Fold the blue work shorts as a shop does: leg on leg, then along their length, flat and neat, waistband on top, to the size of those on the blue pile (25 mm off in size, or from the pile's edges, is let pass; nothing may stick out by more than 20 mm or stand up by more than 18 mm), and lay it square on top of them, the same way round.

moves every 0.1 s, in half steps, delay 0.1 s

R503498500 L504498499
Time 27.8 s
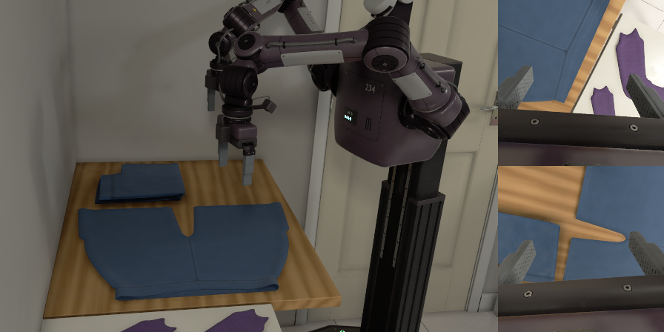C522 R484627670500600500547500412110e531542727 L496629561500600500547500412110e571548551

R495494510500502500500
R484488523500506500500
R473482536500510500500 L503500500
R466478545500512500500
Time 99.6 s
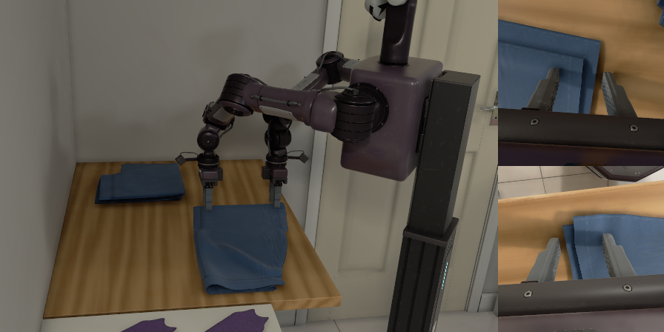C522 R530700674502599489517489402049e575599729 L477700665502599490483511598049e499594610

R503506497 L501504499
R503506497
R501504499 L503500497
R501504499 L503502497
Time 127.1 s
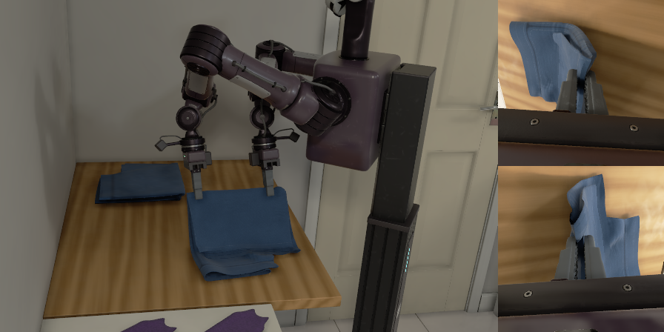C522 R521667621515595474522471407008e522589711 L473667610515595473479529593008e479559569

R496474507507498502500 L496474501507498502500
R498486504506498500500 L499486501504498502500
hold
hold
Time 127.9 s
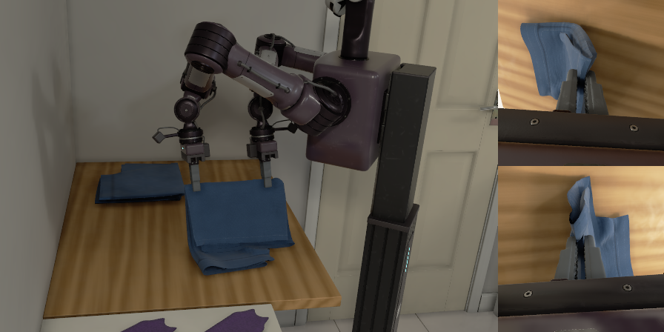C522 R520662623515597480524477406008e521584709 L471662611514597479477524594008e481557564

hold
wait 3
R500486506501498501500 L499486501503498500500
R497474508504496502500e503474497 L494472500504496502500
R494468511506494503500e507454493 L494466500506494503500
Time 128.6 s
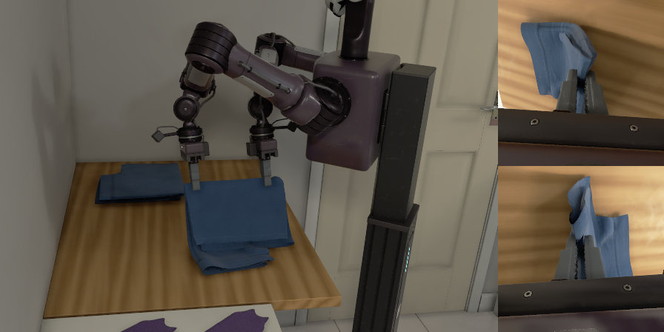C522 R519660623514597480525477406008e521583709 L471660611514597480476523594008e482557563

R492466512506494503500e512442492 L494466500506492503500
R491464514507494502500e512448492 L490464501507492502500
R488462517507492502500e513450491 L489460502508492503500
R487462518508490503500e516444488 L489460502507492504500
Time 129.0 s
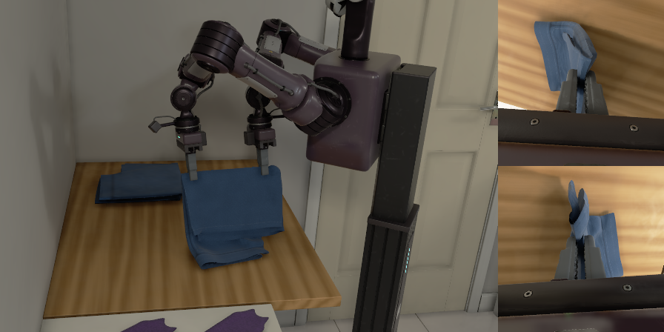C522 R517653626513598486530482406008e524572707 L469653611514598486471517594008e485555558

R487462518508490503500e516450488 L490462504507490504500
R487464521508492503500e516460488 L490462507508490503500
R485464525508492503500e522454491 L490464507510490505500
R482466528510488505500e526448487 L491466508510488505500
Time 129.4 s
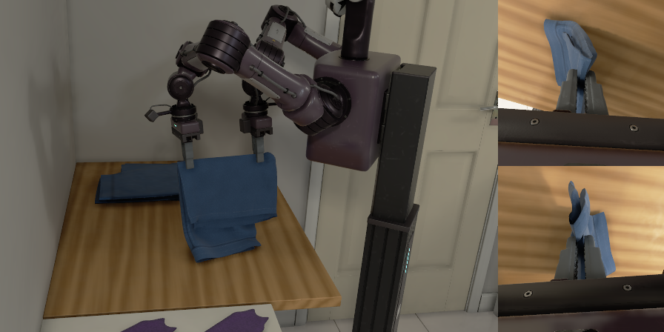C522 R513645630512599492536489408008e527562705 L466645612512599493464511593008e488554552

R481470529510486505500e523456487 L491470511507486504500
R480474532508486503500e520466495 L491472511506484503500
R477474537506484503500e524462497 L491472514506484503500
R474474540506482503500e531456495 L491472514505482506500
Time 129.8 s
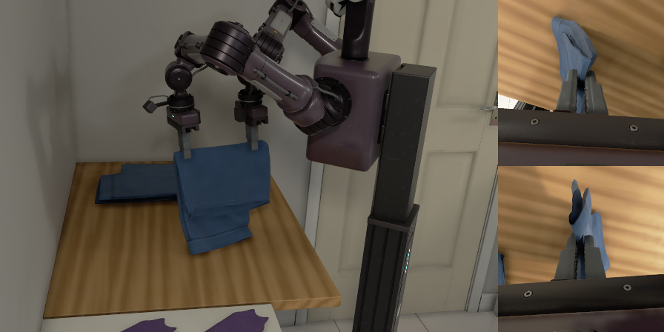C522 R507638638509600500548496412008e534550703 L463638614510600501452504588008e491554549

R476474542507482504500e528464495 L492474515505482506500
R474476543507482504500e524474499 L492476515507482504500
R473478544507482504500 L491478517506482503500
R471480546507482504500 L489480518504482504500
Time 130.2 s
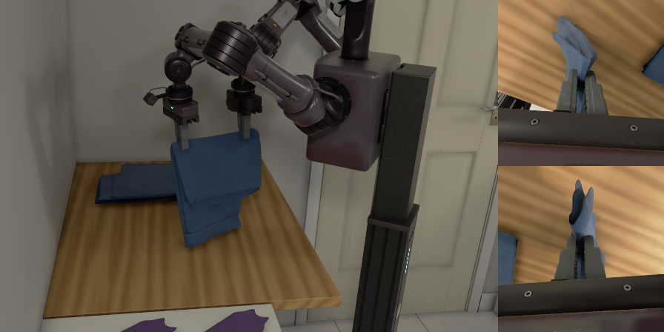C522 R501633647506600506559501420008e540543703 L461633617506600506441498580008e492554547

R471484548504482504500 L489484521505482506500
R471488548504482504500 L491488522505482506500
R473490544507482504500 L492490521506482503500
R473492541507484504500 L491492519504482504500
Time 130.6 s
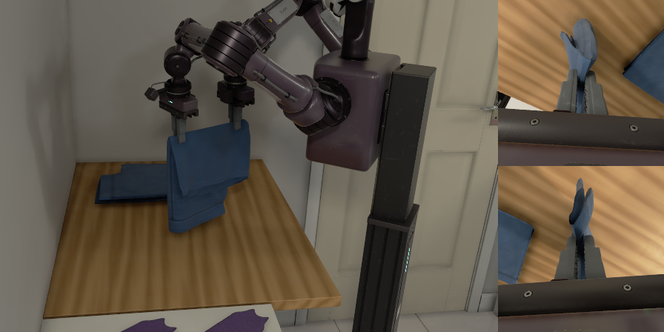C522 R495631656502600509569505427008e542541704 L458631621502599510432494573008e491554548

R472494540504484504500 L491494519504482504500
R472496543503484506500e510492505 L492494521503484506500
R472496543503484506500 L492496521501484504500
R474496540504484504500 L492496524501484504500
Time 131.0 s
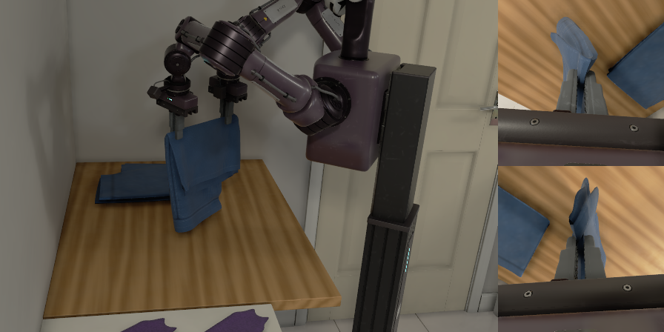C522 R488630665497599512577510437007e545539705 L456630626498599513423490563008e490554549

R475498537504486504500 L491496522501484504500
R473498536503486503500 L494496520503486503500
R475496534503488503500 L494496520504486504500e497492517
R476498533504488504500 L494496520503486506500
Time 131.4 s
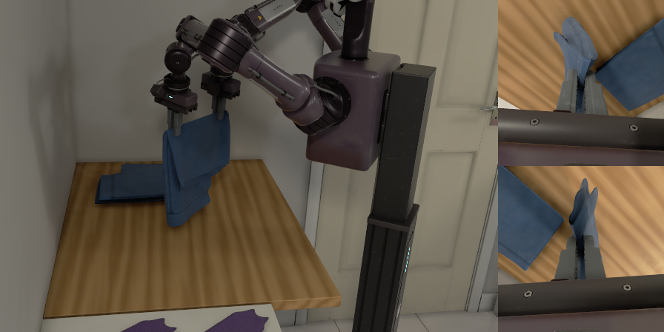C522 R481630673494599514583513446007e546539706 L454630631494599515417487554008e489553552

R479498533503488506500 L495496518501488504500
R480498532501490504500 L496496520500490503500
R481498529503490503500 L495498518500490503500
R482498525503490503500 L495498515501490504500
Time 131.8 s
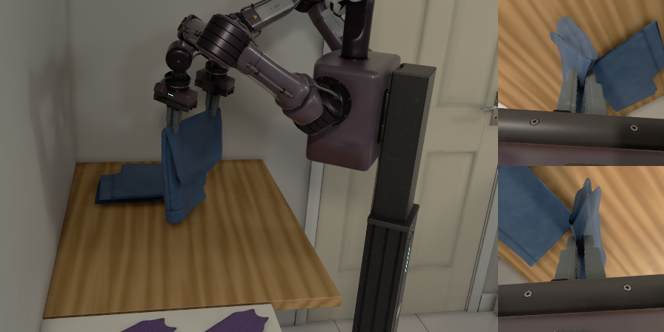C522 R476629680490598514587516454007e546539708 L452629635490598515413484547008e488552556

R487498521503492503500 L497498511503492503500
R494500511 L500498506500494500500
R501500504
L503498500499500501500
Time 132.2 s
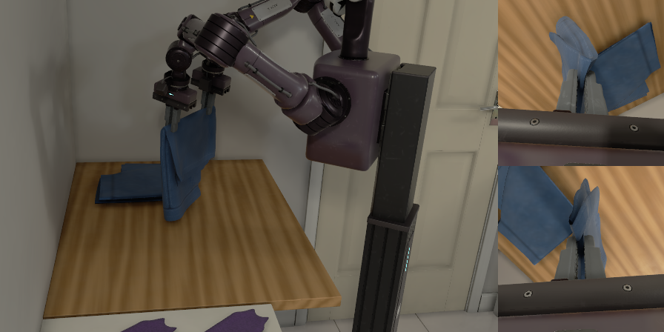C522 R473629683488598515589518458007e546539708 L451629638489598516411483542008e487552558

L504498499
hold
hold
hold
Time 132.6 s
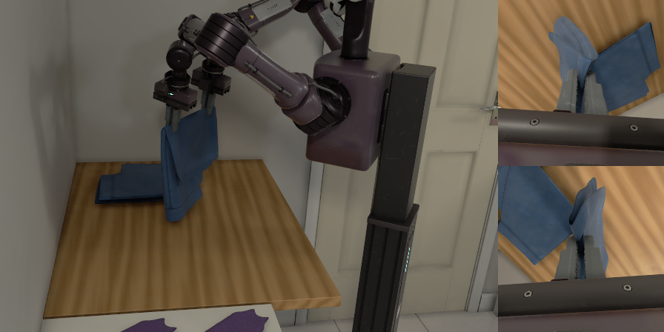C522 R473629683488598515589518458007e546539708 L451629638488598516411483542008e487551558

hold
hold
hold
hold
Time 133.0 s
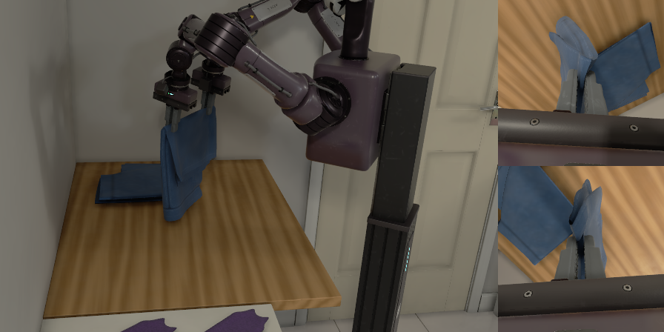C522 R473629683488598515589518458007e546539708 L451629638488598516411483542008e487551558

hold
hold
hold
hold
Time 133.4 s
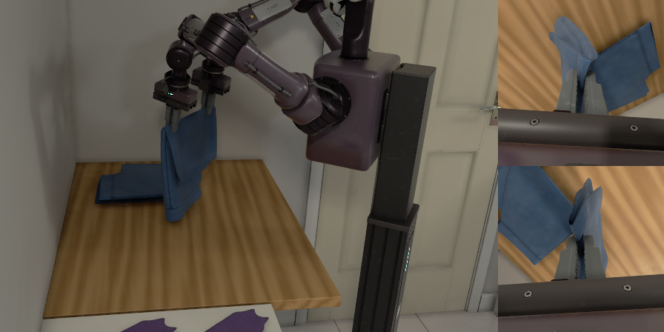C522 R473629683488598515589518458007e546539708 L451629638488598516411483542008e487551558

hold
hold
hold
hold
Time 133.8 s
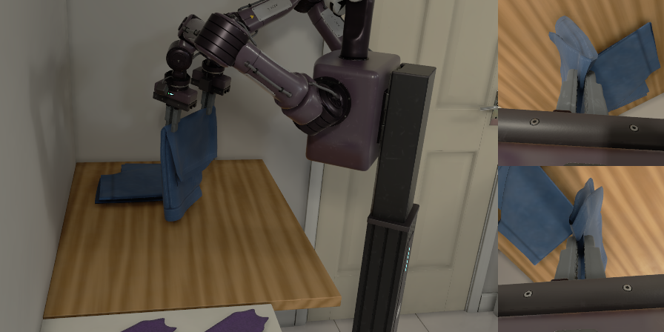C522 R473629683488598515589518458007e546539708 L451629638488598516411483542008e487551558

hold
hold
hold
hold
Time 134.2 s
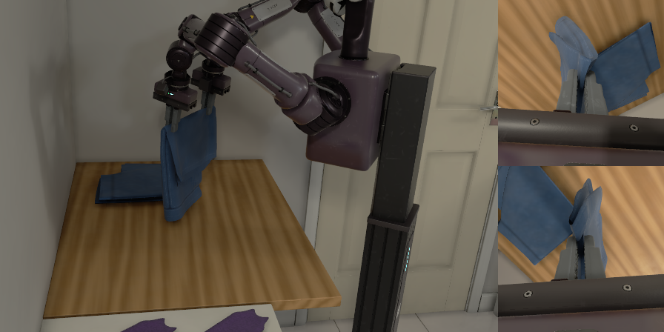C522 R473629683488598515589518458007e546539708 L451629638488598516411483542008e487551558

hold
hold
B502500504
B509498516
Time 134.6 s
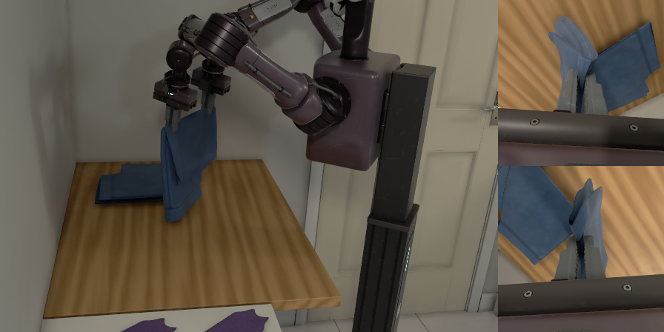C522 R473629683488598515589518458007e546539708 L451629638488598516411483542008e487551558

B519496534
B528494550
B534494559
B535494559
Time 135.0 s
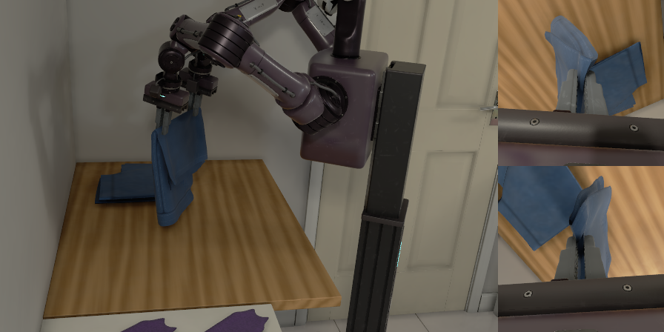C522 R460629675486598513593518468007e532539709 L444629628486598514407482531008e488551554

B531494553
B523496541
B513498524
hold
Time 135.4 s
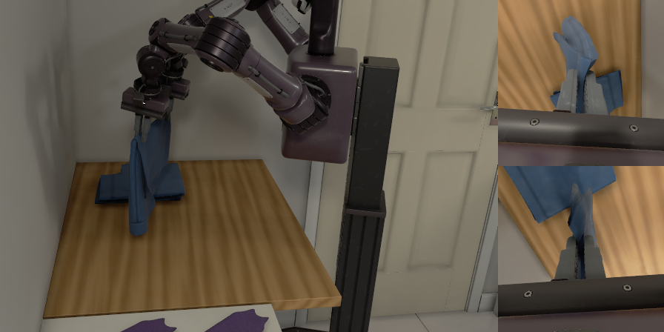C522 R442630663485598511597517483007e508539707 L433630614485598512403483517008e490551546

hold
hold
hold
hold
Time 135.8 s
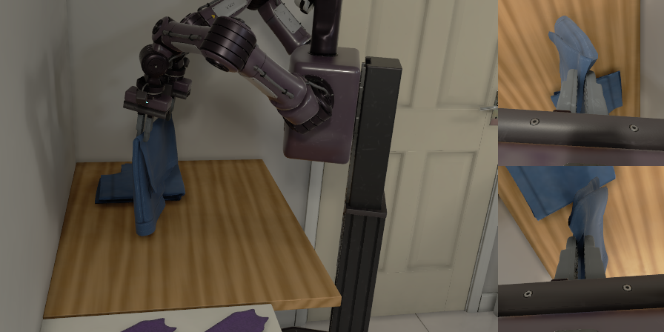C522 R444629663484598511597518483007e507539707 L435629613484598512403482517008e491551546

hold
hold
R506496503500500500500
hold
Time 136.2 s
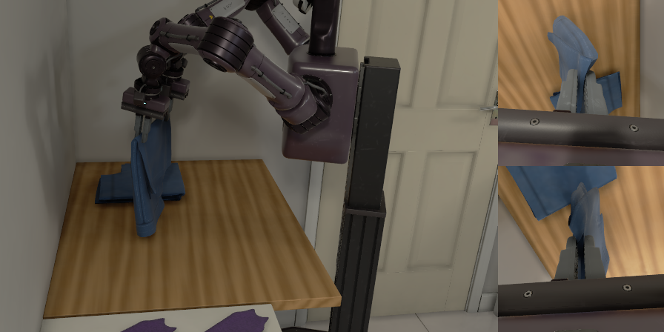C522 R443630663484598511597517483007e507539707 L434629613485598512403483517008e490551546

hold
L501498501
R501500501
hold
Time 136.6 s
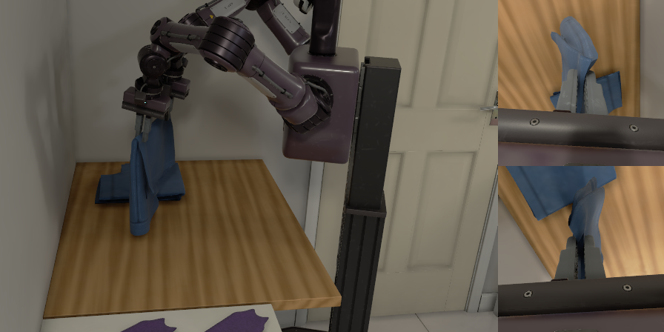C522 R443630663484598511597517483007e507539707 L434629614484598512403483517008e490551546

R504498502
hold
L504498502
hold
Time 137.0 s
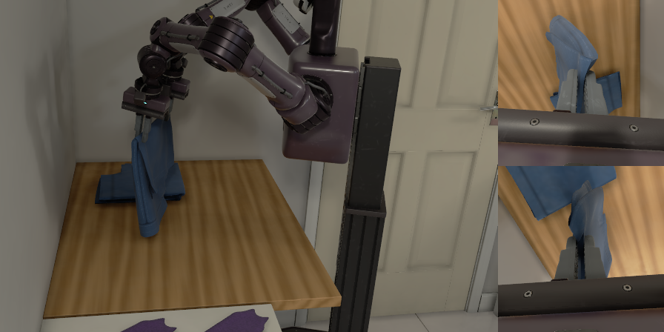C522 R443630663484598511597517483007e507539707 L434629613485598512403483517008e490551546

hold
hold
hold
hold
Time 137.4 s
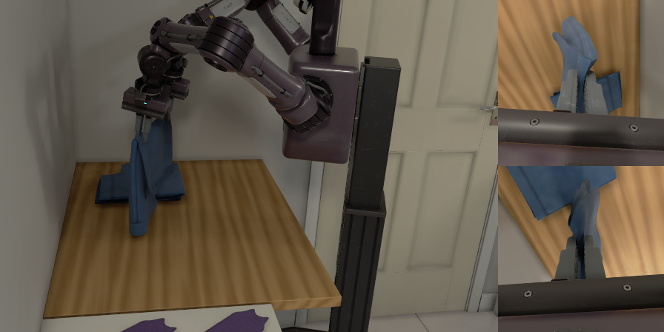C522 R443630663484598511597517483007e507539707 L434629614485598512403483517008e490551546

hold
hold
hold
hold
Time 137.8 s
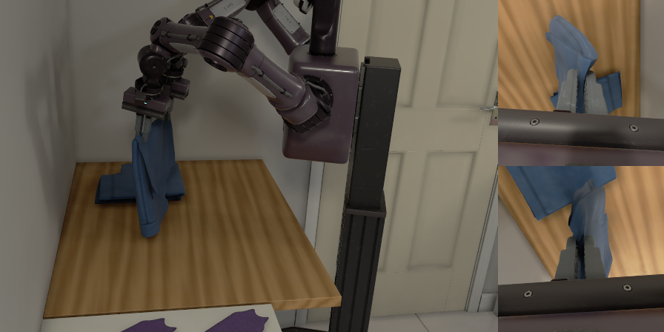C522 R443630663484598511597517483007e507539707 L434629614485598512403483517008e490551546

hold
hold
hold
hold
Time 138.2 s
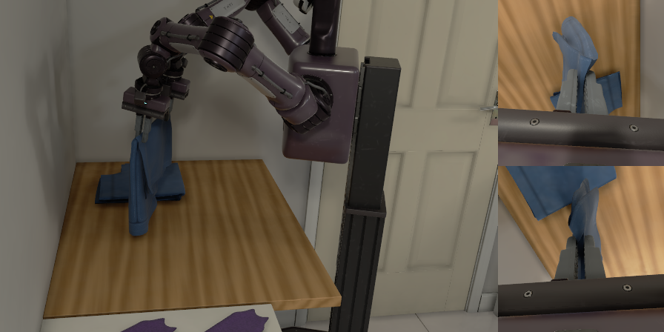C522 R443630663484598511597517483007e507539706 L434629614485598512403483517008e490551546

hold
hold
hold
hold
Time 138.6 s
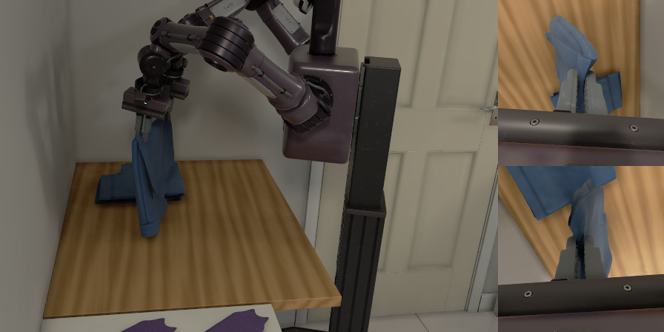C522 R443630663484598511597517483007e507539706 L434629614485598512403483517008e490551546

hold
hold
hold
hold
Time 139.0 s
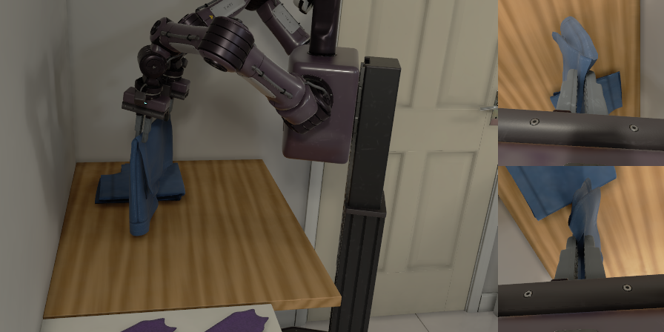C522 R443630663484598511597517483007e507539706 L434629614485598512403483517008e490551546

hold
hold
hold
hold
